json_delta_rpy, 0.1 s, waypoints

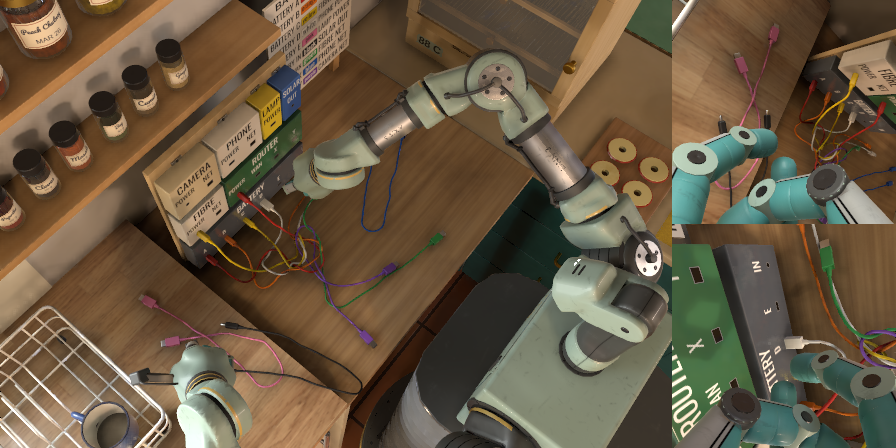R 610 -57 192, 47 -11 -87, -62 67 -41, 21, tips 0 28 100, 12 7 146, -12 6 147. L 486 338 298, 58 -27 -77, 70 -32 64, 21, tips 0 -28 102, 12 -7 146, -11 -7 146. Base. Camera 148 435 1333, 27 -36 -89, -77 -64 2

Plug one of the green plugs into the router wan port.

{"right": {"position": {"x": -2.3, "y": -34.0, "z": -25.7}, "rotation": {"roll": -1.7, "pitch": 7.8, "yaw": -13.4}, "grip": 0.15, "thumb": {"thumb_x": 0.0, "thumb_y": -0.1, "thumb_z": -0.7}, "index": {"index_x": 1.0, "index_y": -0.4, "index_z": 0.8}, "middle": {"middle_x": 0.3, "middle_y": -0.1, "middle_z": -0.2}}, "left": {"position": {"x": 0.5, "y": -0.2, "z": 0.9}, "rotation": {"roll": 0.1, "pitch": 0.0, "yaw": 0.3}, "grip": 0.14, "thumb": {"thumb_x": 0.0, "thumb_y": 1.1, "thumb_z": -1.9}, "index": {"index_x": 0.8, "index_y": -0.7, "index_z": -0.6}, "middle": {"middle_x": 0.4, "middle_y": 0.1, "middle_z": 0.1}}, "base": {"forward": 0.5, "left": 0.0, "turn_left": 0.0}}
